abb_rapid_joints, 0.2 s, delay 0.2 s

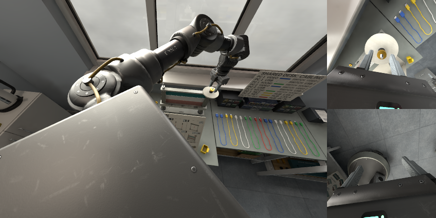R joints 14 48 -117 81 7 -31 149, 59 -402 654, 0 0 -100, -71 -71 1, 110. L joints 94 16 -125 49 -66 25 -69, 670 295 1069, -1 0 -100, -26 -96 0, 47. Torso joints 925. Base. Head 55 57. Camera 91 58 1608, 32 45 -83, 82 -58 0
T_ROB_R: MoveAbsJ [14.0,48.0,-117.0,80.8,7.3,-31.4,149.0], vmax, fine, tool0;
T_ROB_R: g_MoveTo 110.0;
T_ROB_L: MoveAbsJ [94.4,16.1,-125.2,48.8,-66.2,25.2,-68.5], vmax, fine, tool0;
T_ROB_L: g_MoveTo 46.7;
Set_torso [924.8];
Set_base [0.0,0.0,0.0];
Set_head [54.9,56.6];

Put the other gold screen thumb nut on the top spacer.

T_ROB_R: MoveAbsJ [14.0,48.0,-117.0,81.0,7.2,-31.7,149.0], vmax, fine, tool0;
T_ROB_L: MoveAbsJ [97.3,19.1,-123.7,48.5,-71.9,26.5,-62.4], vmax, fine, tool0;
